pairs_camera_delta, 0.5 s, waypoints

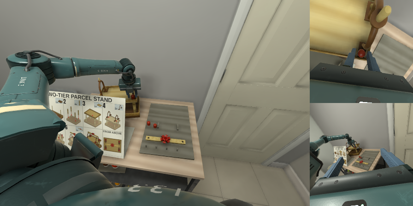R 370 129 166, -49 -51 71, 87 -22 44, 110. L -134 -46 703, -3 56 83, 99 -7 8, 33. Base. Head 34 40. Camera 1406, 0 -76 -65

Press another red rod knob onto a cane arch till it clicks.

R: position x=+0 y=+0 z=+0 | L: position x=+1 y=-16 z=-26 rotation rx=-0.2 ry=-0.2 rz=+0.2 grip=+1 | base forward=+0 left=+0 turn_left=+0.0 | head pan=-0.2 tilt=-0.1
